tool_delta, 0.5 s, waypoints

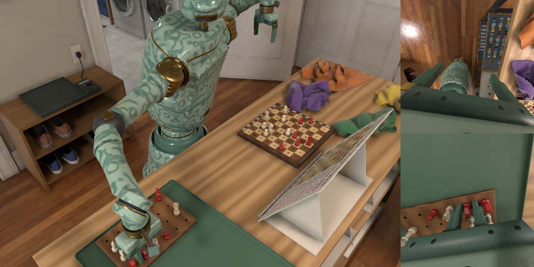R -174 821 483, 0 100 0, -67 0 -74, 24. L 294 683 1559, 0 100 0, 56 -1 -83, 110. Base. Camera 1630, -2 64 77, 100 3 0

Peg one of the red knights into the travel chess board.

R501500501500500500476 L500500500
